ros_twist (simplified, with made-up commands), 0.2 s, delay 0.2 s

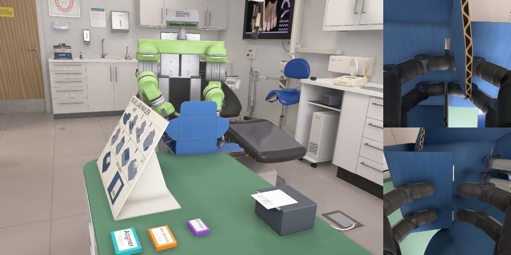R 603 -68 827, -6 47 -88, -12 87 48, 24, tips 18 -21 132, 18 18 130, -18 19 131, -18 -21 132. L 578 98 744, 3 0 -100, -14 99 -1, 0, tips 18 8 129, 18 -4 128, -18 -7 129, -18 7 129. Base. Camera 1882 -157 1216, -96 12 -27, 11 99 3

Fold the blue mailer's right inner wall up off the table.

right_twist: {linear: {x: -0.008, y: -0.020, z: -0.084}, angular: {x: -0.78, y: -0.09, z: 0.00}}
right_gripper: {position: 0.023}
right_thumb: {thumb_x: 0.000, thumb_y: 0.000, thumb_z: 0.000}
right_index: {index_x: 0.000, index_y: 0.000, index_z: 0.000}
right_middle: {middle_x: 0.000, middle_y: 0.000, middle_z: 0.000}
right_ring: {ring_x: 0.000, ring_y: 0.000, ring_z: 0.000}
left_twist: {linear: {x: -0.009, y: 0.005, z: -0.030}, angular: {x: 0.02, y: 0.05, z: 0.00}}
left_gripper: {position: 0.000}
left_thumb: {thumb_x: 0.000, thumb_y: 0.000, thumb_z: 0.000}
left_index: {index_x: 0.000, index_y: 0.000, index_z: 0.000}
left_middle: {middle_x: 0.000, middle_y: 0.000, middle_z: 0.000}
left_ring: {ring_x: 0.000, ring_y: 0.000, ring_z: 0.000}
cmd_vel: {linear: {x: 0.002, y: 0.000}, angular: {z: 0.00}}
